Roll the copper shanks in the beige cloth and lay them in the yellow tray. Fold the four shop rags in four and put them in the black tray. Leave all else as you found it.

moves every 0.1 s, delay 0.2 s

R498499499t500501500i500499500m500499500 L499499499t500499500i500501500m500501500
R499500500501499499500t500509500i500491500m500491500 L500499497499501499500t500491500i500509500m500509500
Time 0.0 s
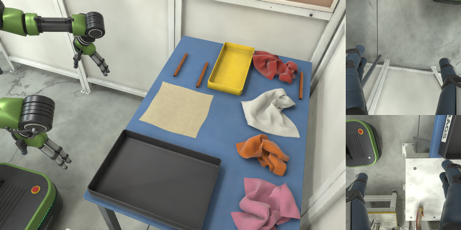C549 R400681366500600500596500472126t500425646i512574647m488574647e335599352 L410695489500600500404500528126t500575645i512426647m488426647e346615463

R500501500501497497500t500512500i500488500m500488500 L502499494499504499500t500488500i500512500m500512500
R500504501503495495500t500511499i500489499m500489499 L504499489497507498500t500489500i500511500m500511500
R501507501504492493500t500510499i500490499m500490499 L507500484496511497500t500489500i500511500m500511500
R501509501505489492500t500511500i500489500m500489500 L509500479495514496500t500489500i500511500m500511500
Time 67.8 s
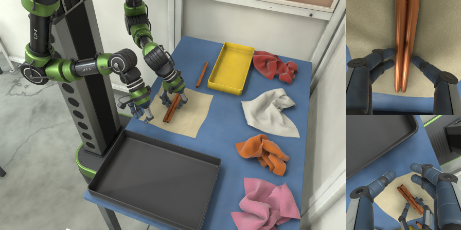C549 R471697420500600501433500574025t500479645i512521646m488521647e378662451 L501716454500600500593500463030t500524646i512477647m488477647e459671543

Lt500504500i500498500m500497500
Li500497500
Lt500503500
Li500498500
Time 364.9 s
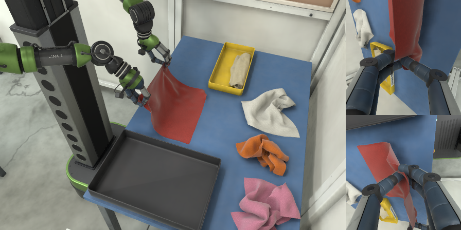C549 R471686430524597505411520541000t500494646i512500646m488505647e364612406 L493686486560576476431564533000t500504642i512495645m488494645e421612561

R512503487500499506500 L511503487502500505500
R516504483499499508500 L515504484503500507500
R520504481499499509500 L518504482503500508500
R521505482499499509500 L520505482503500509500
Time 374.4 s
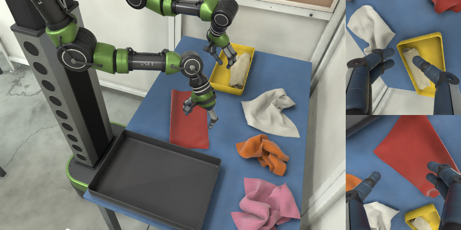C549 R524694417495600508427491567082t500450646i512549647m488549647e429621422 L555676476536592486439535571031t500525645i512477647m488477646e470621513

R494501515497515499500 L522475509505517493500
R494500515498515499500 L521476507507517495500
R494500516498515499500 L521476506507517496500
R495500516498515499500 L521476505508517497500
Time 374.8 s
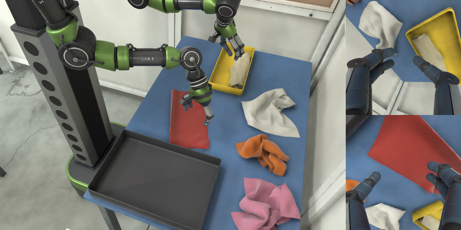C549 R523694422497600505439494579082t500450646i512549647m488549647e429621424 L563668479541590483457535583031t500525645i512477647m488477646e471620513

R495500515497515499500 L520477505508517497500
R495501515497515500500 L520477504508517497500
R494503515497515500500 L520477504508517497500
R494505514498515500500 L520477505508517497500
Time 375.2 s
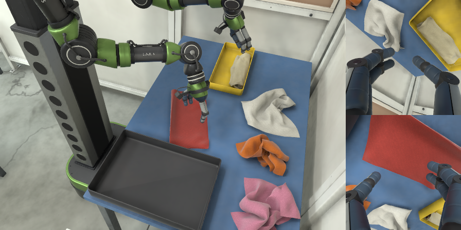C549 R521694427499600503454497589082t500450646i512549647m488549647e430621426 L570660481541590483475529592031t500525645i512477647m488477646e475619512

R493508514499515500500 L520477505508517497500
R494511513499516500500 L520477504508517497500
R494515513500516500500 L520477504509517497500
R494517512500515500500 L520477504509517497500
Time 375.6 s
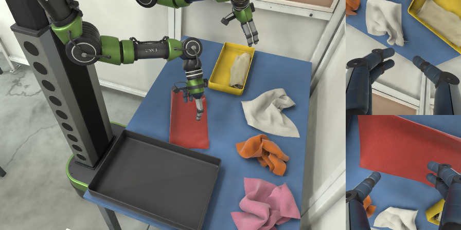C549 R520696431500600500469500595082t500450646i512549647m488549647e433620428 L577653482540590483495521598031t500525645i512477647m488477646e479618510

R493519512501515500500 L520478504508517497500
R493519512501515500500 L520477504508517497500
R493519511501515500500 L519478504508516497500
R495516510501513500500 L516481504507514498500
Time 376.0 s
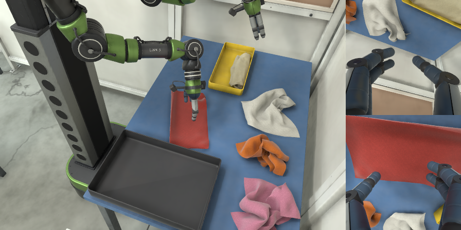C549 R518701435500600500487500599082t500450646i512549647m488549647e437619430 L584646484539590484515512598031t500525645i512477647m488477646e483616509

R495513507501510500500 L513484503505511498500
R497508505500506500500 L507490502503507498500
R497504502500503500500
L500497500
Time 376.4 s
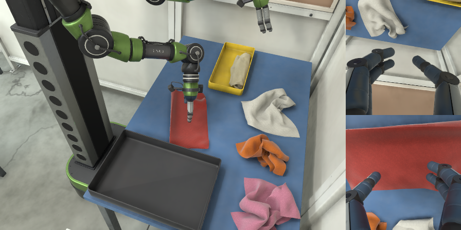C549 R517707439500600501502499600082t500450646i512549647m488549647e441617432 L590640485539591484531503595031t500525645i512477647m488477646e487614509

hold
hold
hold
hold
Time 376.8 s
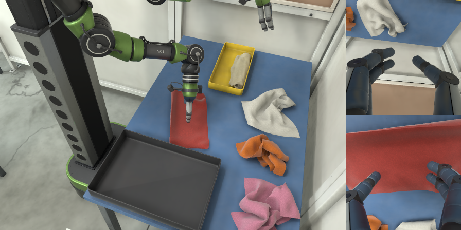C549 R516708439500600501504499600082t500450646i512549647m488549647e442617433 L591638485539591484534502594031t500525645i512477647m488477646e487614509

hold
L498499499
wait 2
R499501500
R499504500
R499508500
R499511500
R499513500
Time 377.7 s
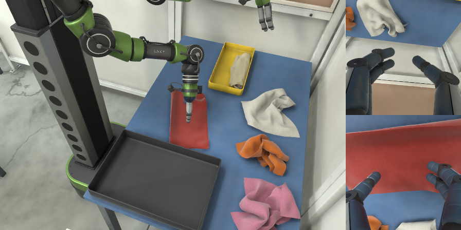C549 R516709439500600501504499600082t500450646i512549647m488549647e442616433 L591638485539591484534502594031t500525645i512477647m488477646e487614509

R499514499501501500500
R498512499
R499509499
R499505500
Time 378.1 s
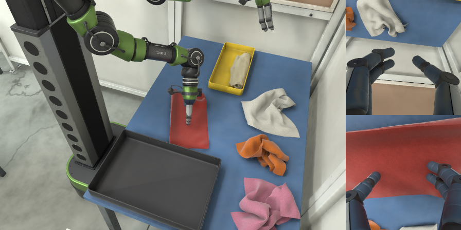C549 R516713440500600501505499600082t500450646i512549647m488549647e445615434 L591638485539591484534502594031t500525645i512477647m488477646e487614509

hold
hold
hold
hold
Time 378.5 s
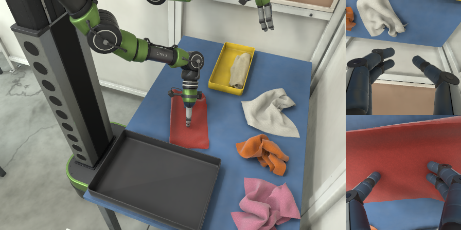C549 R516716439500600502505498600082t500450646i512549647m488549647e447614434 L591638485539591484534502594031t500525645i512477647m488477646e487614509

hold
R498499499
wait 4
R499500499
R499501499
R499502500
R499502500
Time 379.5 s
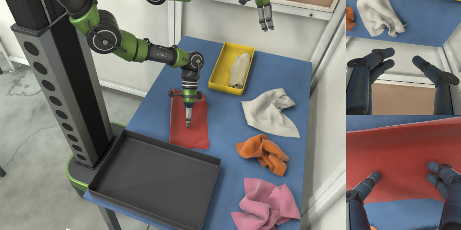C549 R516716439500600502505498600082t500450646i512549647m488549647e447614434 L591638485539591484534502594031t500525645i512477647m488477646e487614509

R499502500
R499502500
R499502500
R499502500
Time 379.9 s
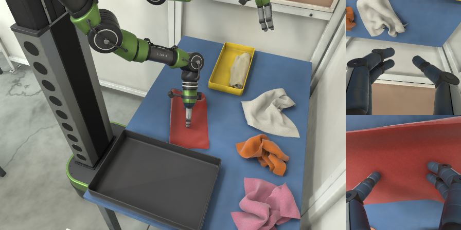C549 R516717439500600502505498600082t500450646i512549647m488549647e447614434 L591638485539591484534502594031t500525645i512477647m488477646e487614509

Rt500500499
hold
hold
hold
Rt500505500i500496500m500496500
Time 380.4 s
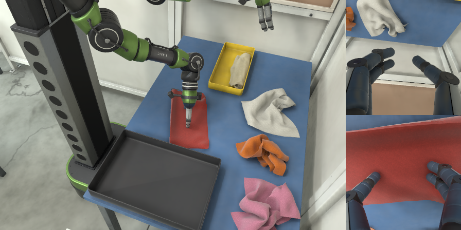C549 R516717439500600502505498600082t500449645i512549647m488549647e448613435 L591638485539591484534502594031t500525645i512477647m488477646e487614509

Rt500513501i500488500m500488500
Rt500513501i500488500
R498502499t500513500i500488500m500488500
Rt500512500i500488500m500488500
Rt500512500i500488500m500488500
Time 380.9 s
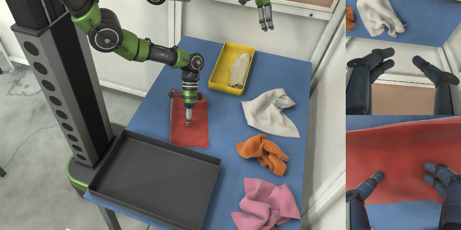C549 R517717439500600502505498600066t500458646i512541647m488541647e448613435 L591638485539591484534502594031t500525645i512477647m488477646e487614509

R497501499t500511500i500488500m500488500
R497501499500500500500t500505499i500496499m500496499
Rt500514496i500490498m500490498
Rt500521493i500484496m500484496 L499499499
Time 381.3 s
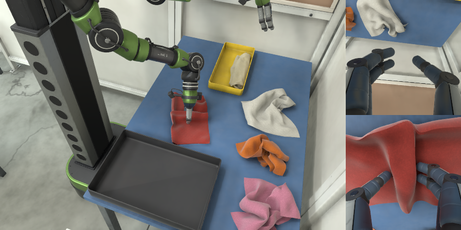C549 R517717439500600502505498600041t500471646i512529647m488529647e448613435 L591638485539591484534502594031t500525645i512477647m488477646e487614509

R498501500t500520493i500483496m500483496
R498501500t500513496m500488497
R499500500t500503501i500495500m500496500
Rt500497504i500500502m500500502
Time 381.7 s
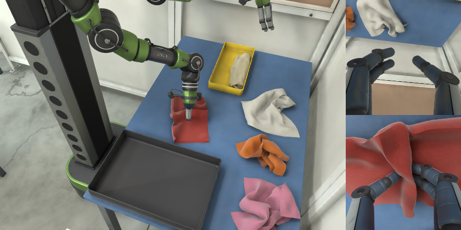C549 R516718439500600502505498600007t500490640i512515643m488515643e448614434 L591639485539591484534502594031t500525645i512477647m488477646e487614508

R499501499t500495504i500502502m500502502
R499502499i500502502m500502502
Rt500496503i500503502
Rt500495503m500503502
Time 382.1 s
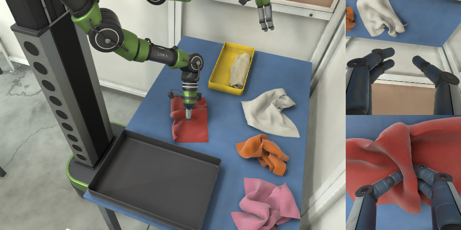C549 R516718439500600502505498600002t500492642i512511644m488511644e448613435 L591638485539591484534502594031t500525645i512477647m488477646e487614508

R498502499
hold
R498502499
Ri500503502
R497501499t500495503
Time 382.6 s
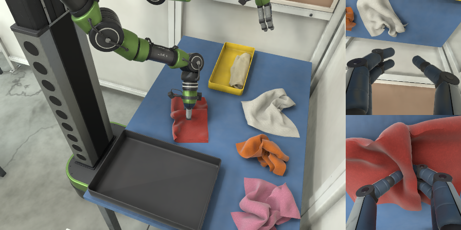C549 R517717439500600502505498600003t500491643i512511645m488512645e449613435 L591638485539591484534502594031t500525645i512477647m488477646e487614508

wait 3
Ri500502501m500501501
hold
hold
Rt500501500i500498500m500497500
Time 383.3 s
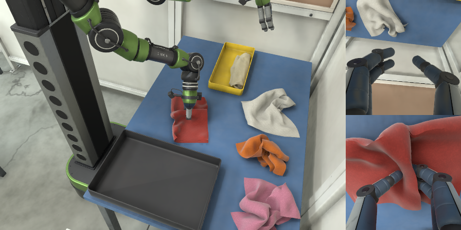C549 R517717439500600502505498600005t500490644i512512646m488513646e448613435 L591638485539591484534502594031t500525645i512477647m488477646e487614508

Rt500508496i500492497m500492497
Rt500515492i500486494m500486494
Rt500516492i500486494m500486494
hold
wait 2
